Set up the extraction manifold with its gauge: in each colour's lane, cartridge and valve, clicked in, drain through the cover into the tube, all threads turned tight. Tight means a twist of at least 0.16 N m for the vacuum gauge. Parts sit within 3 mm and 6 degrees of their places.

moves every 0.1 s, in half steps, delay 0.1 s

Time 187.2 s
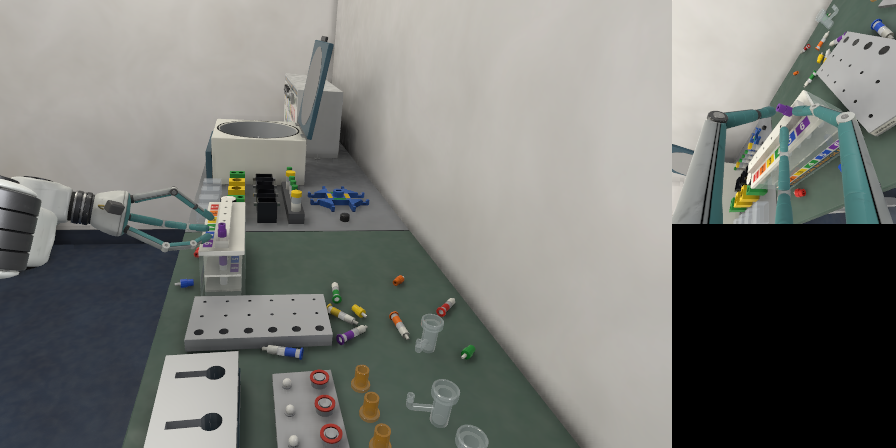C523 R438593451589528537473596492031t500479700i519511699m481511700e413547346

R427518505485500533500
R447536513480500542500
R470558521477500550500
R492570525475500556500
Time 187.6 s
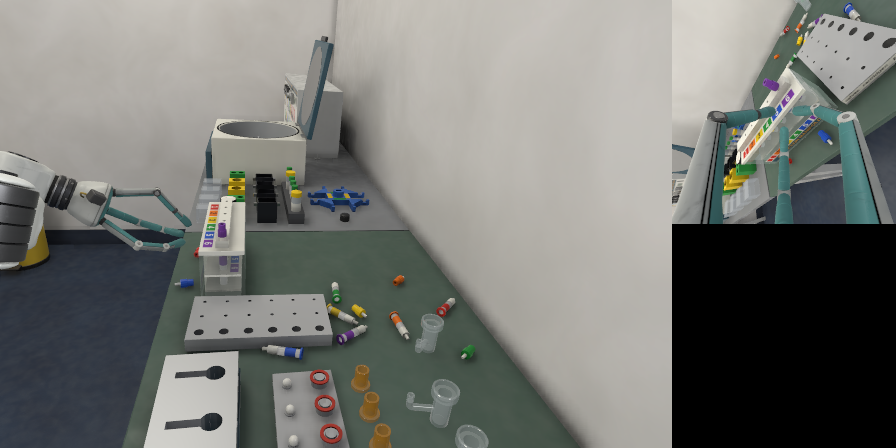C523 R427599452581549533454587483031t500479700i519511699m481511700e411547349

R502574524477498552500
R504566518482498543500
R503558510489498527500
R504550504495500516500
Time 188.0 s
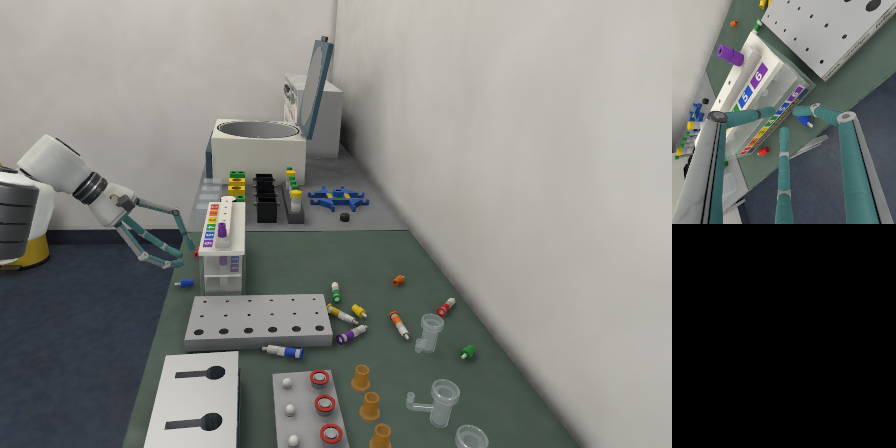C523 R426614455563573525432568472031t500479700i519511699m481511700e409546351

R504538502
R502520500
hold
hold
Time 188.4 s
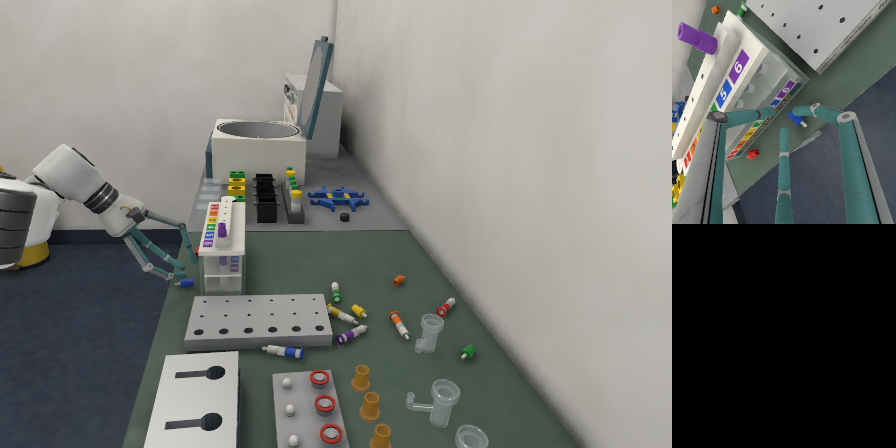C523 R426620456560577524429564471031t500479700i519511699m481511700e408548352

hold
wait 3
R498514498500498500500
R498532498500496500500
R498542498
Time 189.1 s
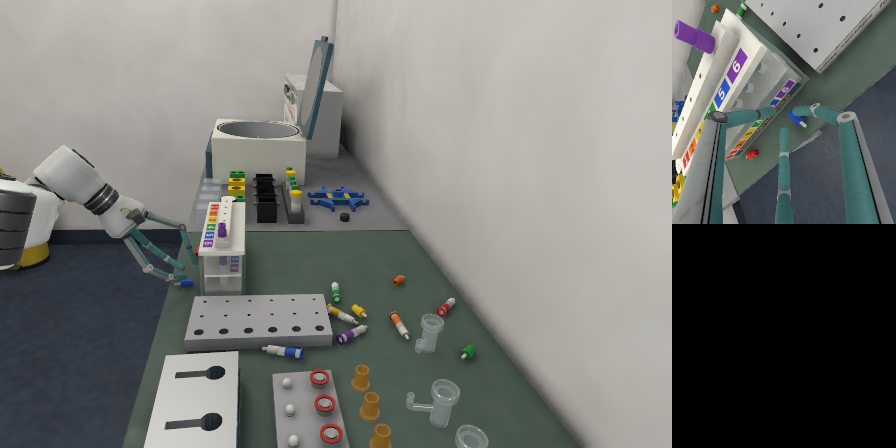C523 R426622456559577524429564471031t500479700i519511699m481511700e408548352

R498538498
R498524498
hold
R498500498
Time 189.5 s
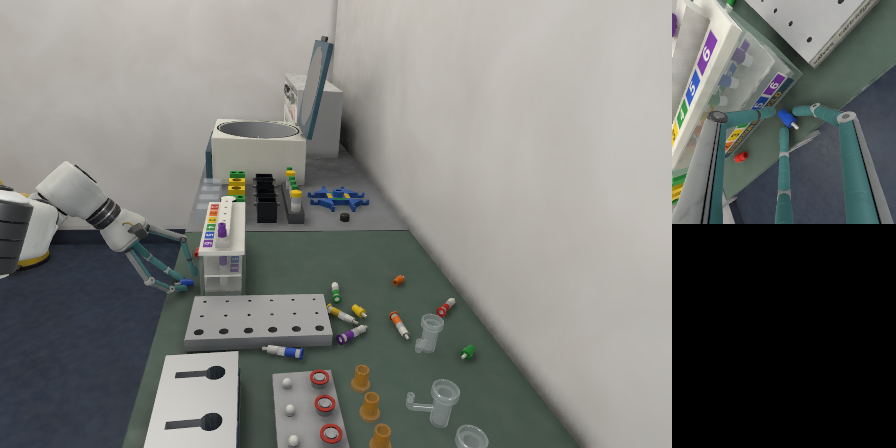C523 R426628456559577525429564470031t500479700i519511699m481511700e406551351

hold
Rt500505500i496498500m504497500
hold
Rt500505500i496498500m505497500
Rt500501500i499500500m501499500
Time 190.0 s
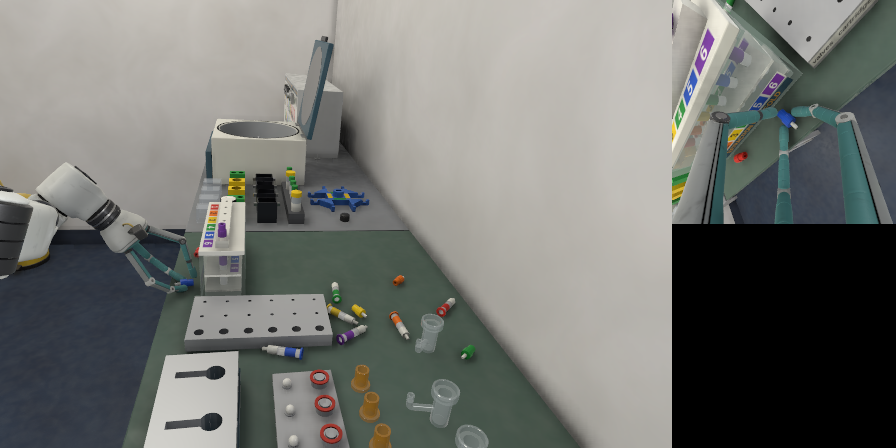C523 R426629456559577525429564470026t500482700i517510699m483509700e406551351

Rt500505498i494497498m507496497
Rt500510497i488493496m513493495
Rt500514495i482490493m519490492
Ri482491493
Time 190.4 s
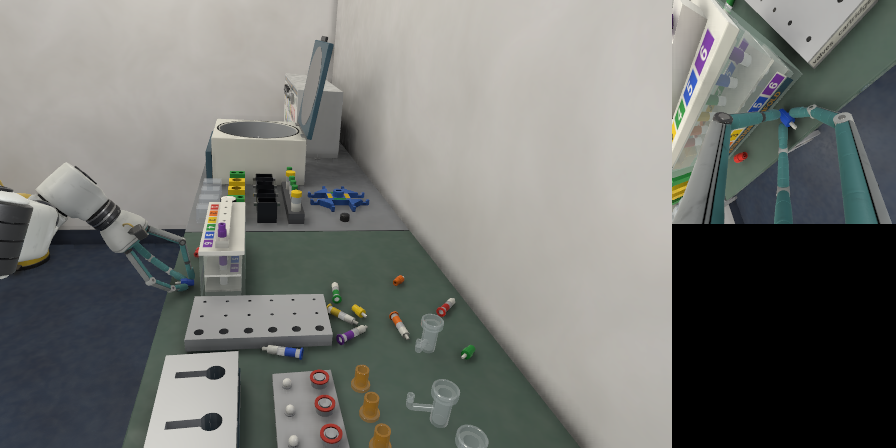C523 R426629456559577525429564470017t500487698i515508699m487506699e406551351

Rt500507497i484493494m515494494
Rt500505499i486494495m513496496
Rt500504499
hold
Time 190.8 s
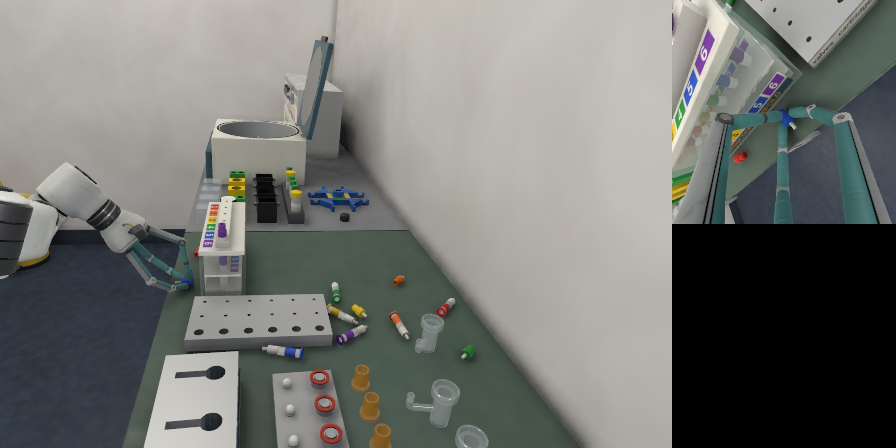C523 R426629456559577525429564470012t500491697i514507699m488504698e406551351

Rt500503499i488495496m511497496
Rt500502499i490496497m510498497
Rt500501499i491497497m509499497
Rt500501500m509499498
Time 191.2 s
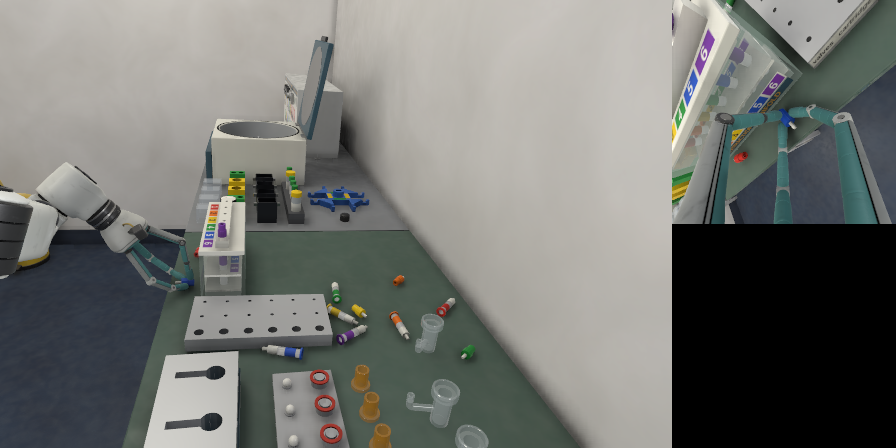C523 R426629456559577525429564470013t500490697i514507699m488504698e406551351

Rt500503499i488496496m511498497
Rt500507498i484494495m515496495
Rt500506498i485494495
Rt500504499i487495496m513497496
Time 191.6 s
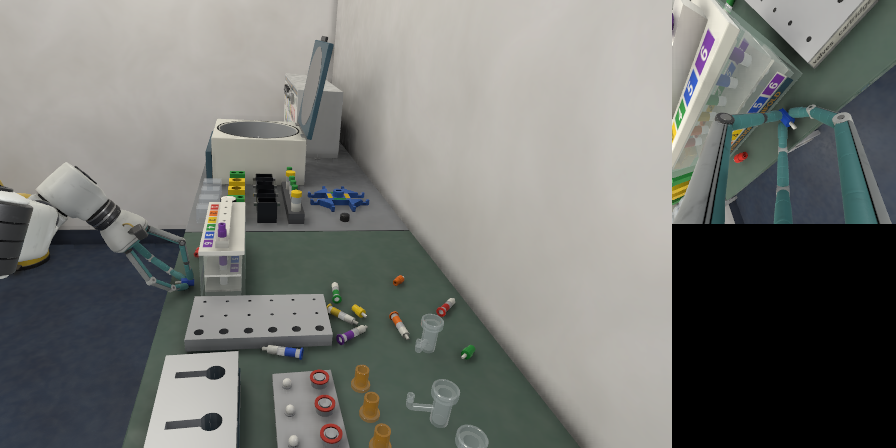C523 R426629456559577525429564470012t500491697i514507699m488504698e406551351

R498494500t500501500i490497497m510499497
R498476500t500501500i491497497m509500497
R500456496t500499500i492498498m508500498
R502444482500502500500i493499498m507501498
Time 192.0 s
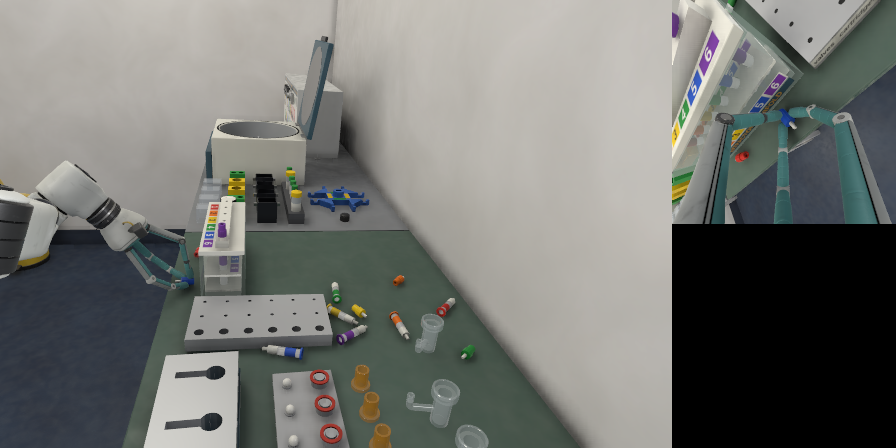C523 R426628456559577525429564470013t500490698i514507699m488505698e406551351

R505450464500506500500t500499500m506501498
R508466436500512500500t500502499i492496497m507498497
R514484415498516500500t500505498i488494495m511495496e538488455
R523494400498522500500t500507497i485493494m514493495
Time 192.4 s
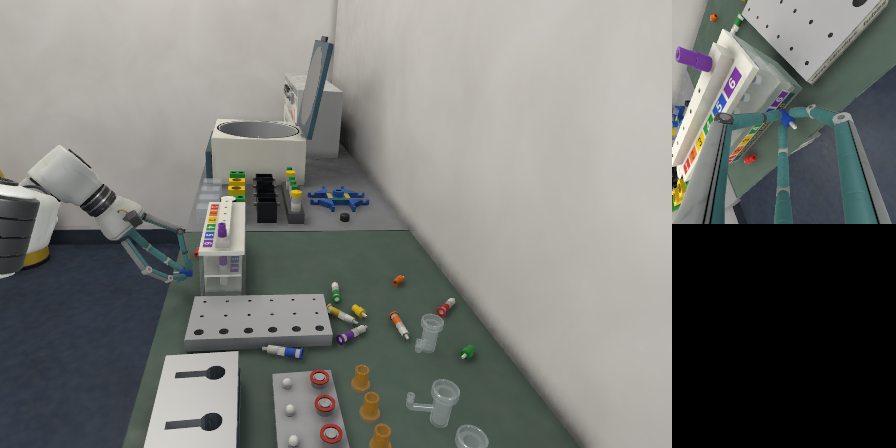C523 R428619449560577523428564473014t500490697i514507699m488505698e411548348

R533496399500526500500t500508497i483492494m517493494
R553496408500530500500i483492494
R568496420500534500500t500508498m517495494
R578496433498538500500
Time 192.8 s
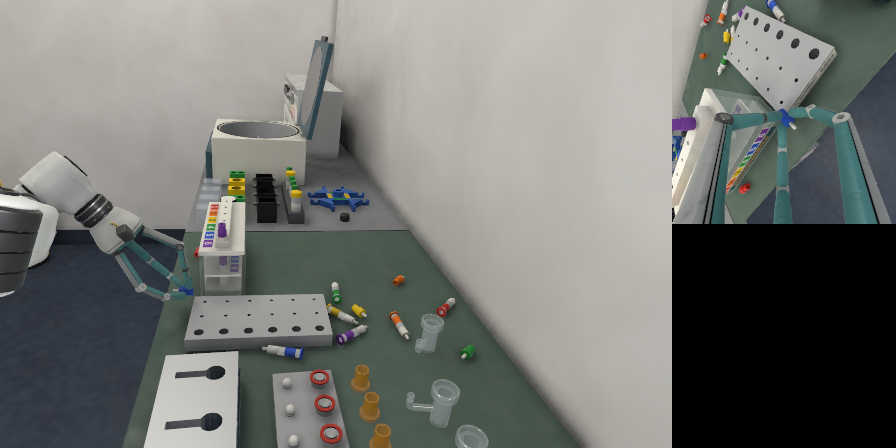C523 R435619432563577513425564485012t500491697i514506698m488503698e418546338

R580498443498538500500m517495494
R566502456498530500500t500506498i484493494m516496495
R545506468500522498500t500504498i486494495m514497495
R522504482500512498500t500503499i488496496m512498496
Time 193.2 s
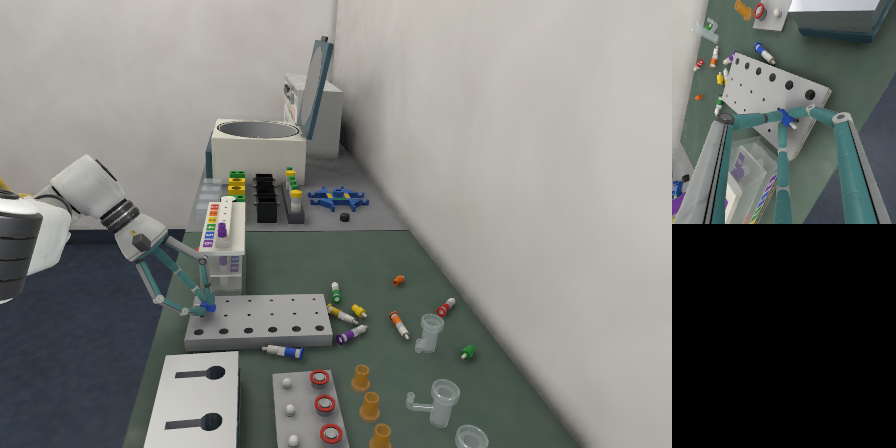C523 R448620421564577500423564500012t500491697i514506699m488504698e420545334

R509500493t500502500i489496497m511499497
R500498498t500504499i487495496m513498496
hold
Rt500502499i489496496m511498497
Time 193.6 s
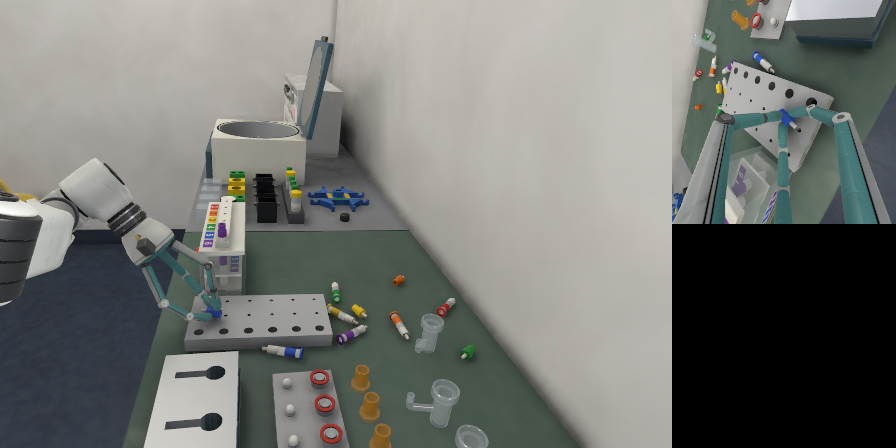C523 R451621420564577497424564503012t500491697i514506699m488505698e420546334

Rt500501500i490498497m509499498
Rt500499500i492498497m508500498
Ri492499498m508500498
Rt500499500i493499498m507500498
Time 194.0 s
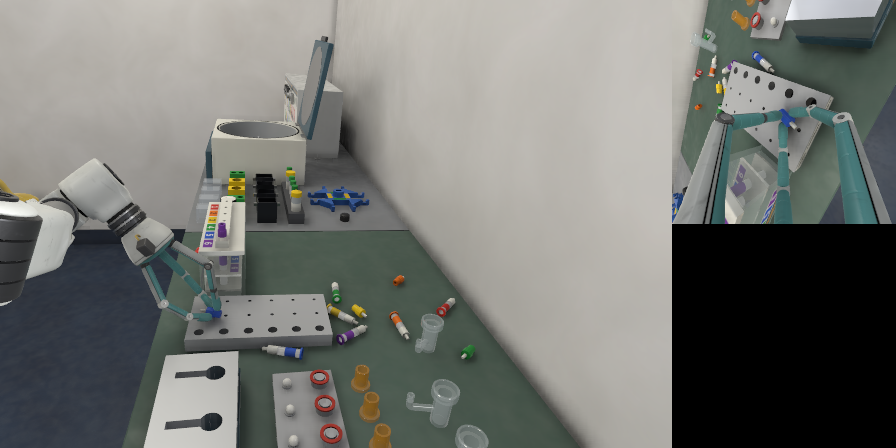C523 R451621420564576497424564503013t500490697i514507699m488505699e420546334

Rt500502499i491496497m508497497
R498502498t500505499i488494496m511495496
R498508498t500505498i487494495m512495495
Rt500501500i491497497m507498498
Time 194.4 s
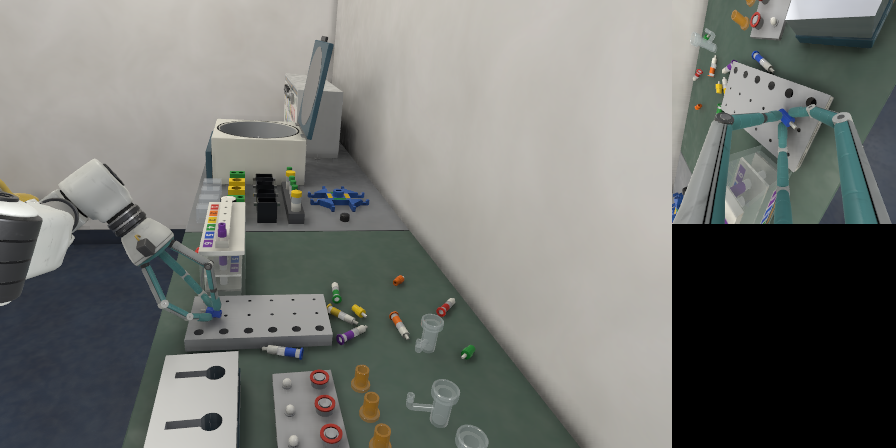C523 R451621420564576497424564503012t500491697i514506699m488504698e420546334

Rt500493501i499501499m499504500
Rt500488502i505505500m493507501
Rt500488502i506505501m493507501
Rt500494501i505504501m494505501
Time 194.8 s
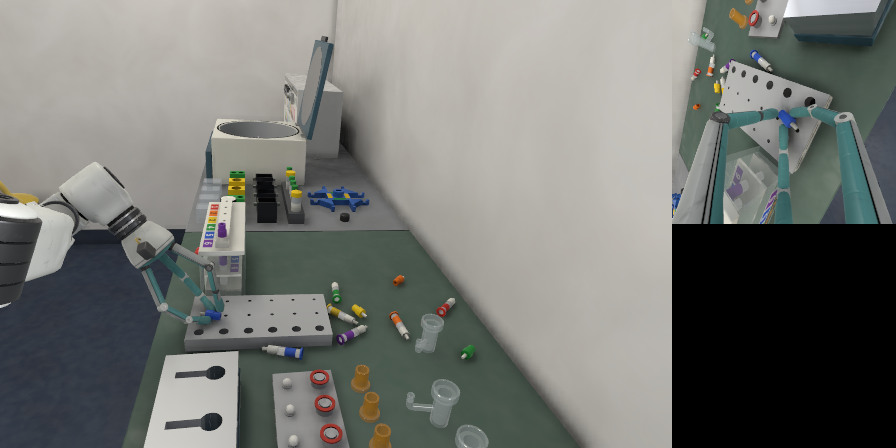C523 R451622420564576497424564503025t500481699i517509699m484509699e420546334

Ri502501501m498502501
hold
hold
R498484500502500504500
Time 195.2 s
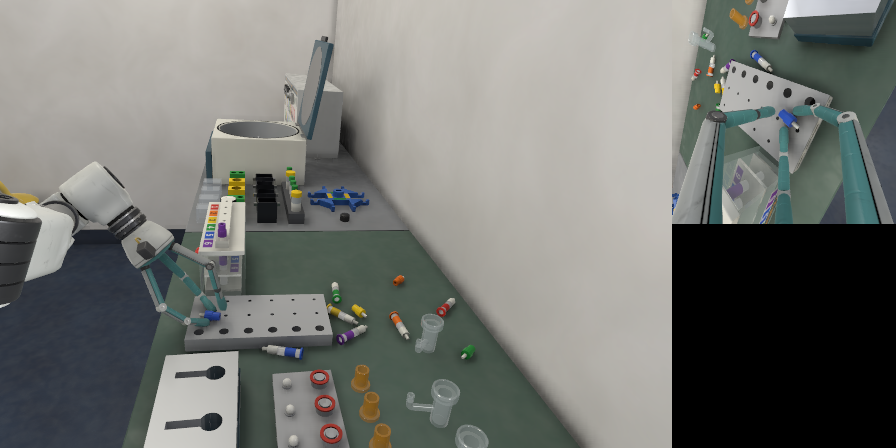C523 R451622420564576497424564503032t500478699i520511700m481511700e420546334

R500470498501500508500m499501500
R504464498502500520500
R508470497501500534500
R514476497502502548500
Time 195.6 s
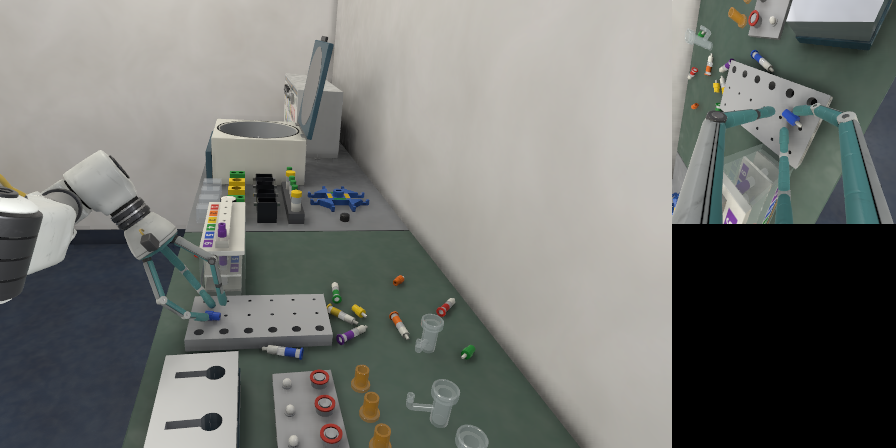C523 R451618420559581498419559503033t500478699i520511700m480512700e422544332

R516480495503502558500
R518482496504502565500m501500500e519460488
R518482498506502569500e510470497
R518482498504502567500e501476516
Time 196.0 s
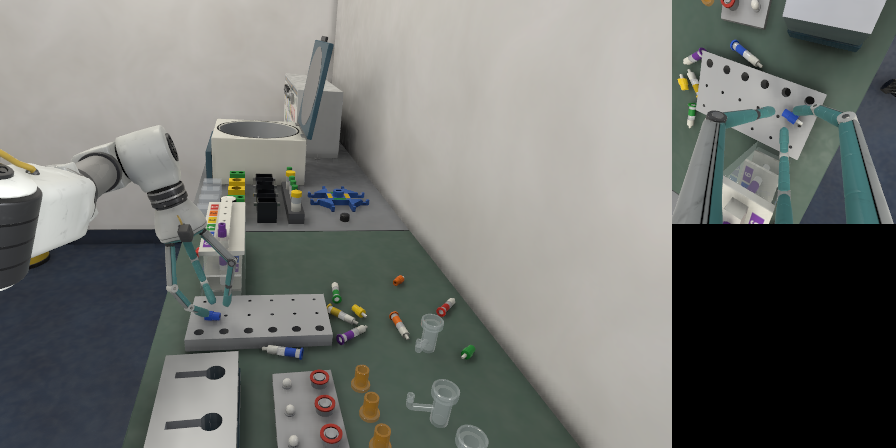C523 R452617419527596498404527505033t500478699i520511700m480512700e425538329

R516484499504502563500
R510488499503502553500
R506490499502502540500
R500494496502500524500
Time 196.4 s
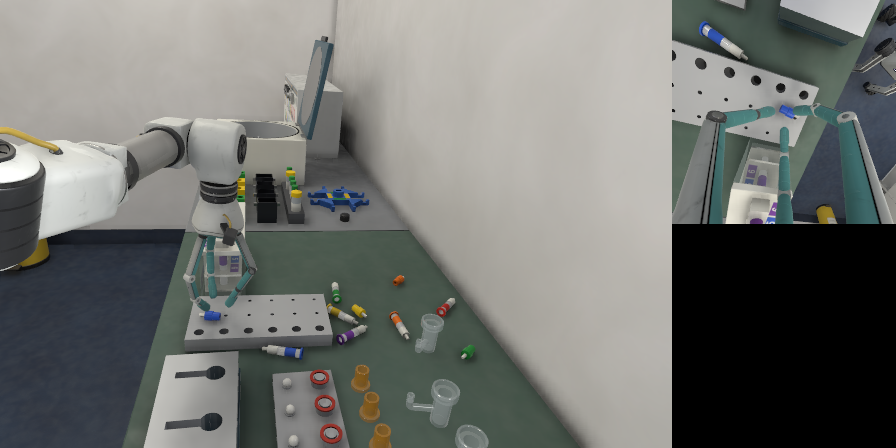C523 R453615420495600500400495506032t500478699i520511700m481512700e425535332

hold
hold
hold
hold
hold
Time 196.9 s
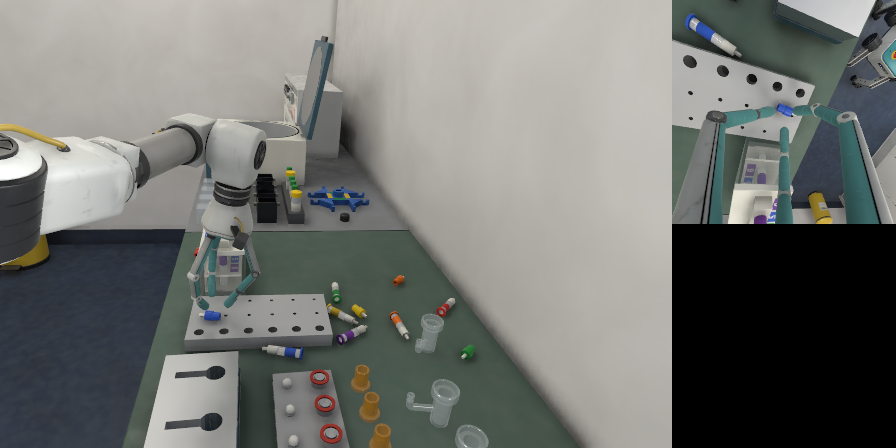C523 R452615420484599501401484506032t500478699i520511700m481512700e424534335

hold
R496512496500498498500
R494530495
R492540495500496500500
R494538497500498500500
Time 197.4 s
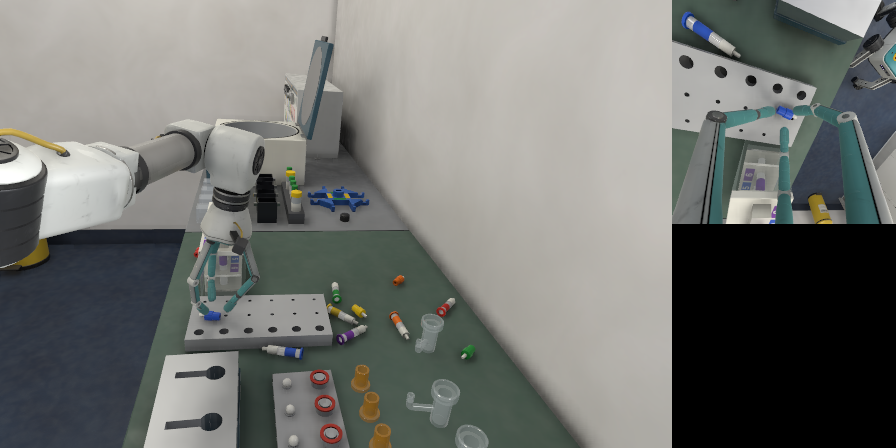C523 R452618419484599501401484505032t500478699i520511700m481512700e424535335

R494524497
hold
R498500498
hold
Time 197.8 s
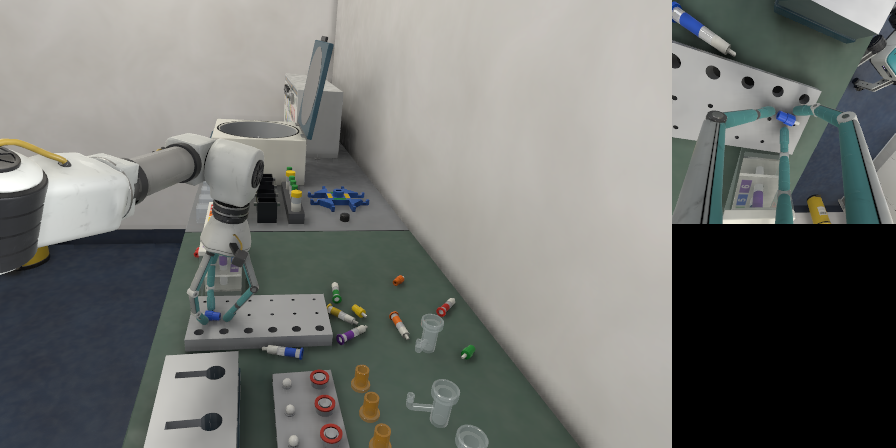C523 R452623419484599501401484504032t500478699i520511700m481512700e422538336

Rt500505500i495497500m505497500
Rt500510500i490494500m510494500
Rt500511500i489494500m510494500
Rt500502499i495498498m504497498
Rt500504497i490495495m510494495
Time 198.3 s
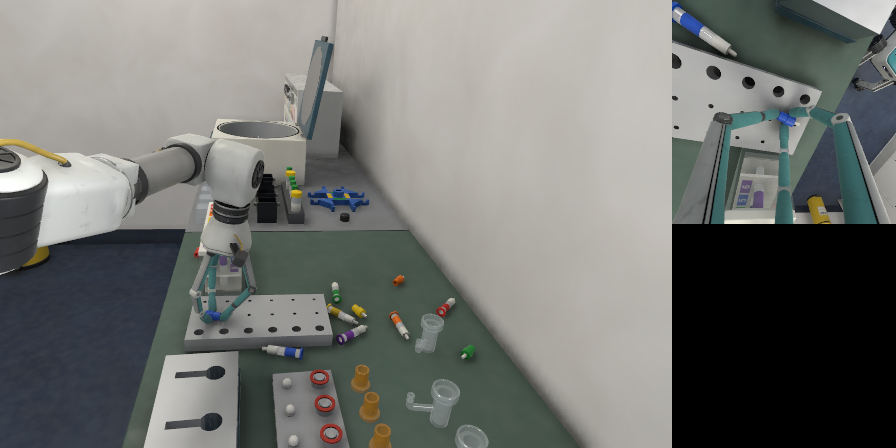C523 R452623420484599501401484504018t500486700i514507701m487508701e422538336

Rt500510495i483491492m517491492
Rt500513495i482491492m518491492
hold
Rt500510497m518492493
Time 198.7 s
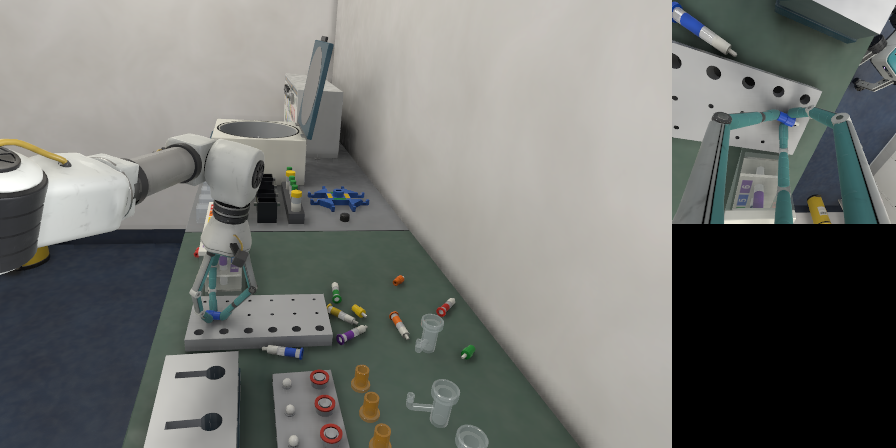C523 R452623420484599501401484504015t500487697i513506699m488506699e422538336

hold
hold
R496476496
R496452496
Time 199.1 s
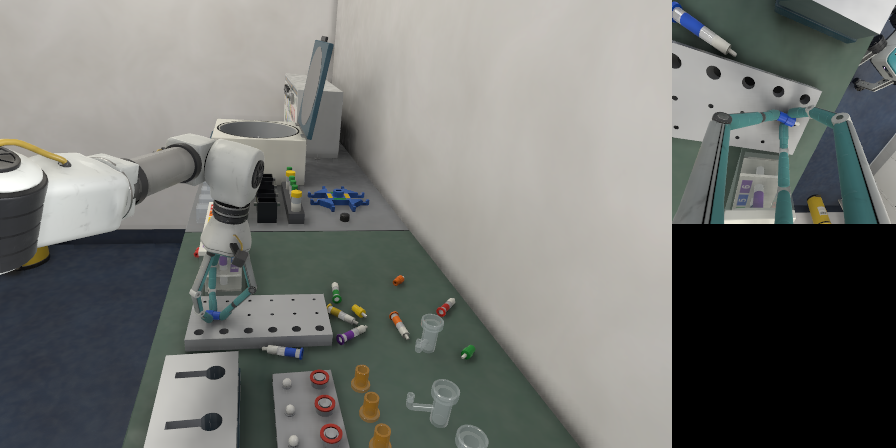C523 R452623420484599501401484504014t500487697i513506699m488507699e422538336

R496418498
R496394498
R496372500
R496358500500500498500
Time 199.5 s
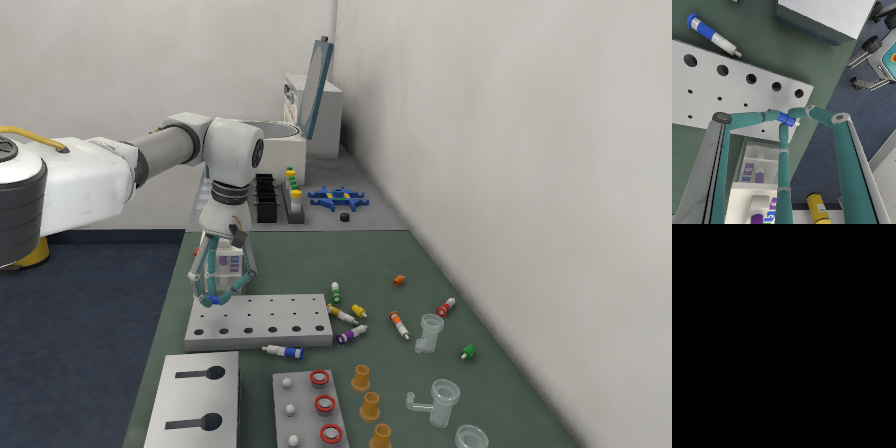C523 R452612419485599501401485504014t500487697i513506699m488507699e424534334

R491354509501498486500e510450503
R486358523505496472500e508454501
R478380542507494450500e503464508
R470410560510492433500i481493493
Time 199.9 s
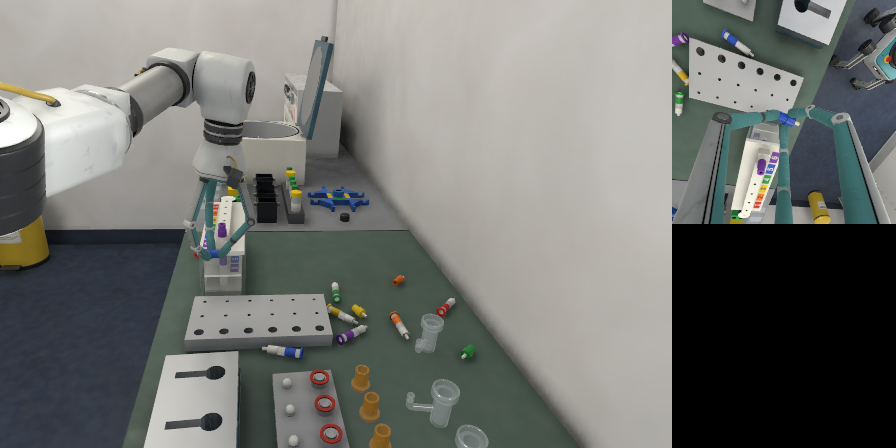C523 R452591421489599501401489504014t500487697i513506699m488507699e427525333

R463444579512490413500
R457472593513488401500
R455494600512488393500
R459506601512488391500
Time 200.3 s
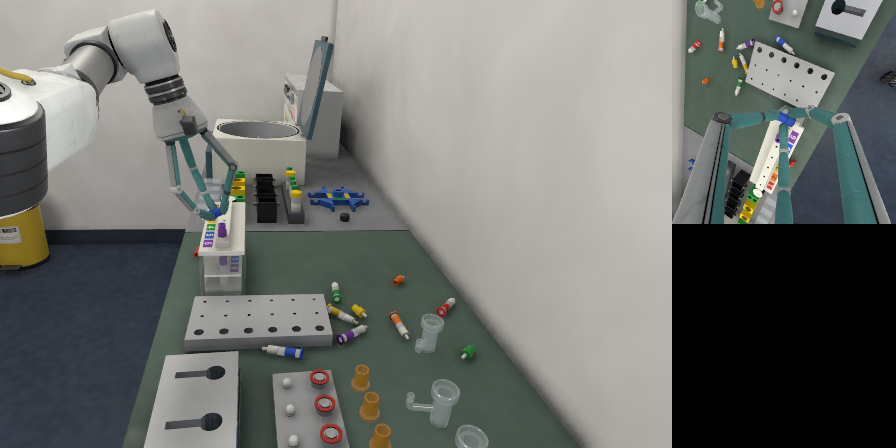C523 R450575434538592509407538499014t500488697i513506699m488507699e425525337

R461514599510490392500m519493493
R468518591507492396500
R473528580506496410500
R478540564505496424500
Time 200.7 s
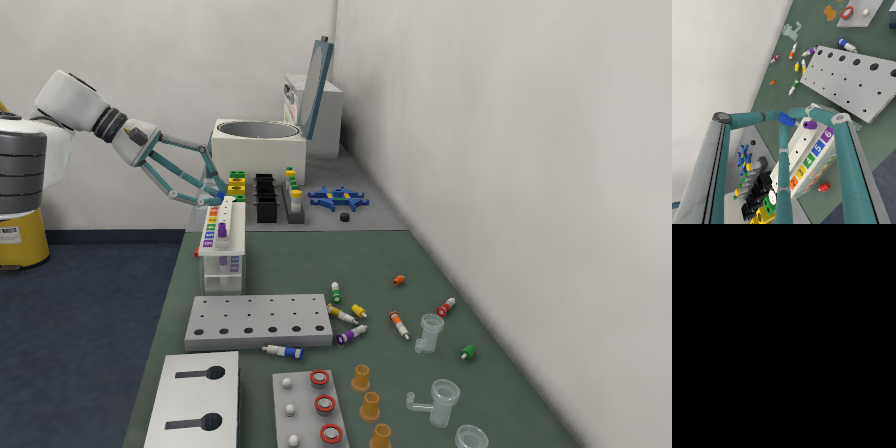C523 R447575452584552516448585498014t500488697i513506699m488507699e413534353

R484554545505498448500
R490568525501498466500
R495566512501498484500
R498556502e469528511
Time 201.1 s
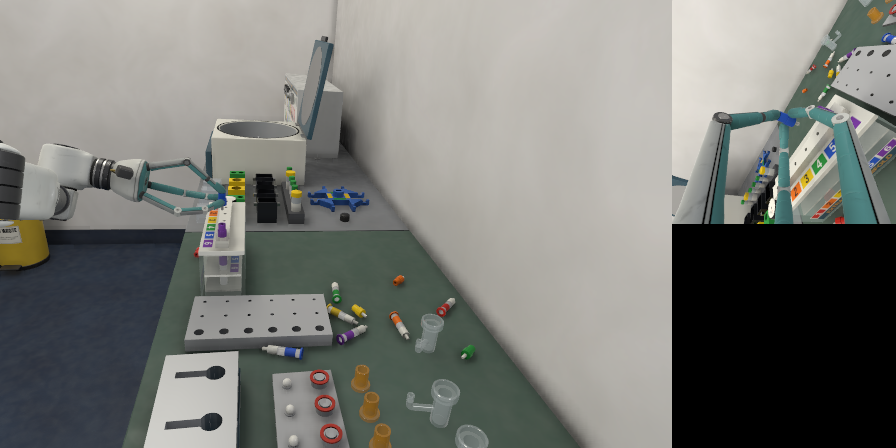C523 R445582462597518518482598499014t500488697i513506699m488507699e398544364

R498532498
R498514496
hold
hold
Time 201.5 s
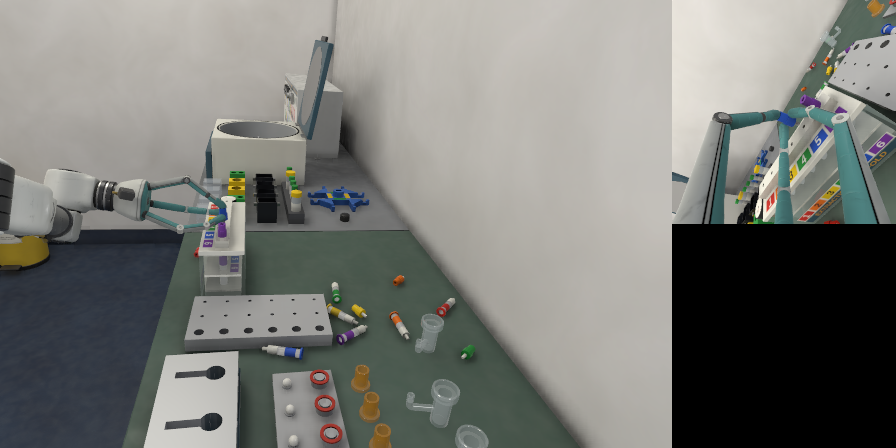C523 R445589462597515518485599499014t500488697i513506699m488507699e394548365

hold
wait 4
R498498498
R498504498
R498508498500500502500
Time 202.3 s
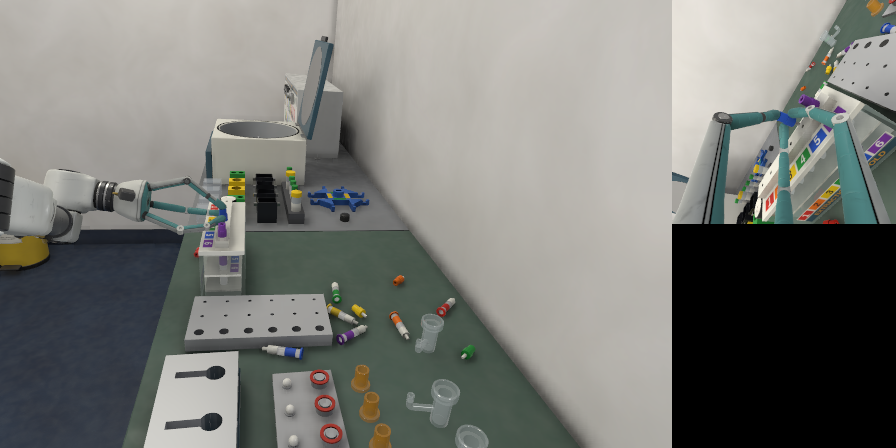C523 R445590462597515518484599499014t500488697i513506699m488507699e394548365

R496510498500500504500
R496510498i480493492m520493492
R496510498
R498510498
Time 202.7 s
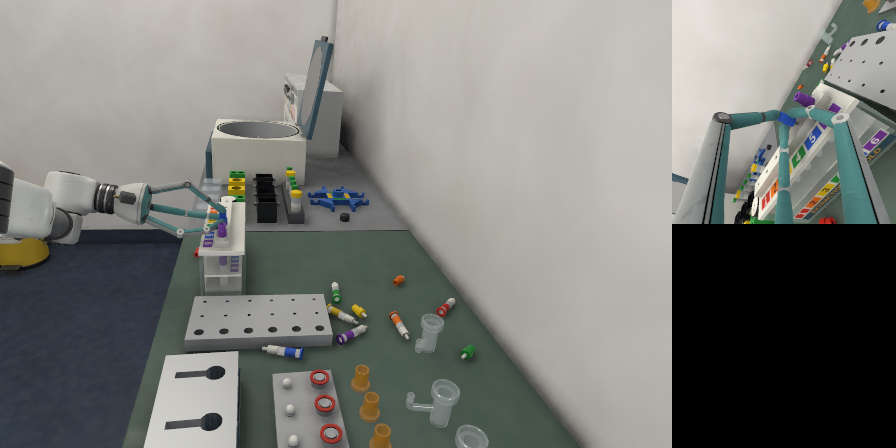C523 R445592462597517518483599499014t500488697i513506699m488507699e394549365

hold
hold
hold
Rt500508498
hold
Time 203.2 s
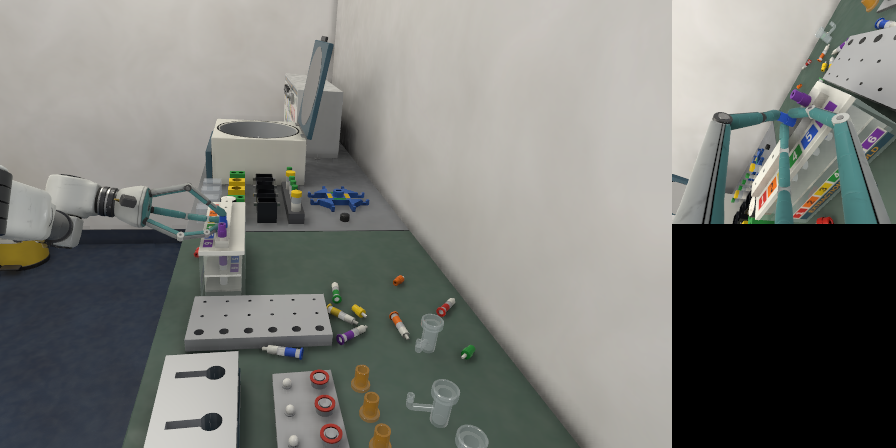C523 R445594462597517518483598499014t500488697i513507699m488508699e393549365

hold
hold
Rt500504499i489497497m510496497
Rt500500499i500500501m500500501
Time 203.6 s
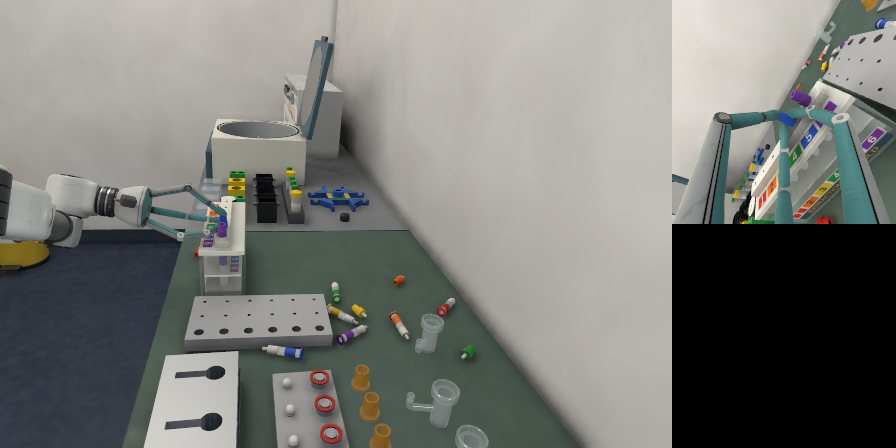C523 R445594462597517518483598499015t500488698i513507699m488507699e393549365

Rt500499500i501500500m499500500
Rt500498500i501501499m499501499
Rt500498500i501501499m499501499
Rt500497500i502501500m498501500
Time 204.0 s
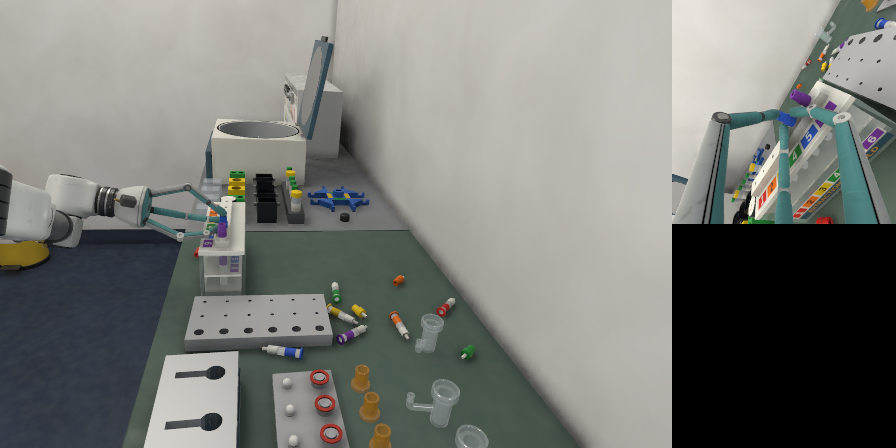C523 R445594462597517518483598499019t500486698i515507699m486508699e393549365

Rt500497500i503502500m497502500
Rt500497500
Rt500497501i502502500m497501500
Rt500497501
R486494497t500497501
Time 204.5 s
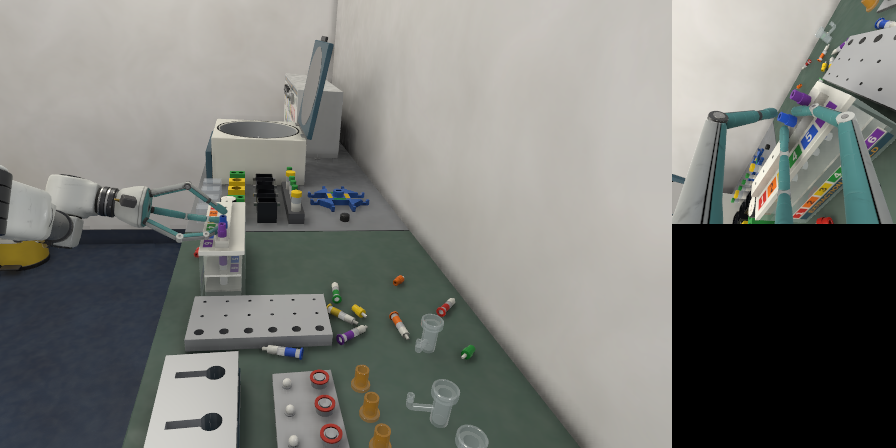C523 R445594462597517518483598499027t500482698i518510699m483510699e393549365

R468488493m499501501
R457474490
R457454486502500502500
R478446478503498508500t500501500i498499500m503498499
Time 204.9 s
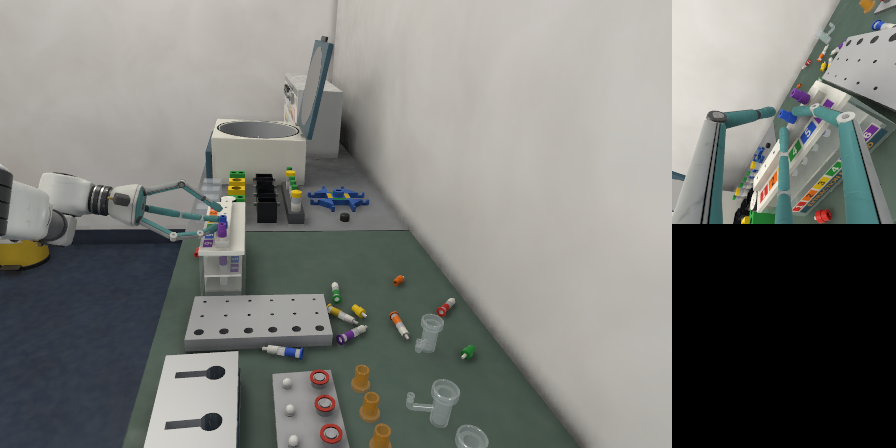C523 R441592462597517518482598499031t500479699i519510699m481511700e393549365

R507452465506496521500t500506499i492496498m508495497
R541466444509494535500t500501500i498499500m503498499
R571478422513492551500t500499501i502501501m498501501e625448385
R591482404514490566500e634440354
